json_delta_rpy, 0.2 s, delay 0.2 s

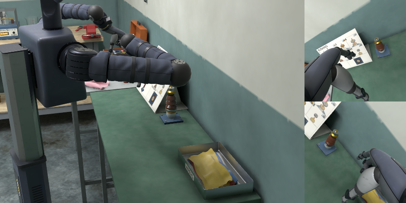R 435 -58 283, 1 0 -100, 100 4 1, 72, tips 15 -13 123, 16 106 123, 6 44 74, -10 40 66, -21 39 60. L 422 198 363, 0 -5 -100, -100 0 0, 96, tips 15 12 123, 24 -106 124, 6 -106 125, -10 -40 66, -22 -39 59. Base. Camera -378 -1454 843, 47 80 -37, 86 -51 -2

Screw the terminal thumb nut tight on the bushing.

{}
